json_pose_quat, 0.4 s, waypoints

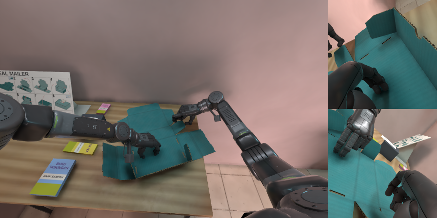R 507 -284 49, 12 34 -93, 28 89 36, 27, tips 15 19 106, 16 78 107, 6 44 74, -10 40 66, -21 39 60. L 410 -85 17, 0 0 -100, -4 100 0, 41, tips 16 -17 124, 24 -72 125, 6 -74 125, -10 -40 63, -21 -40 57. Base. Camera 74 -33 613, 69 -25 -68, -34 -94 0
{"right": {"position": [0.507, -0.284, 0.049], "rotation": [0.032, 0.148, 0.972, 0.178], "gripper": 0.027, "thumb": [0.015, 0.019, 0.106], "index": [0.016, 0.078, 0.107], "middle": [0.006, 0.044, 0.074], "ring": [-0.010, 0.040, 0.066], "little": [-0.021, 0.039, 0.060]}, "left": {"position": [0.410, -0.085, 0.017], "rotation": [0.002, 0.021, -1.000, -0.002], "gripper": 0.041, "thumb": [0.016, -0.017, 0.124], "index": [0.024, -0.072, 0.125], "middle": [0.006, -0.074, 0.125], "ring": [-0.010, -0.040, 0.063], "little": [-0.021, -0.040, 0.057]}, "base": [0.000, 0.000, 0.000]}

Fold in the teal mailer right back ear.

{"right": {"position": [0.507, -0.277, 0.048], "rotation": [0.028, 0.156, 0.969, 0.191], "gripper": 0.028, "thumb": [0.019, 0.017, 0.106], "ring": [-0.010, 0.041, 0.066]}, "left": {"position": [0.408, -0.083, 0.006], "rotation": [0.003, 0.018, -1.000, 0.002], "gripper": 0.039, "thumb": [0.015, -0.020, 0.124], "index": [0.024, -0.074, 0.126]}}
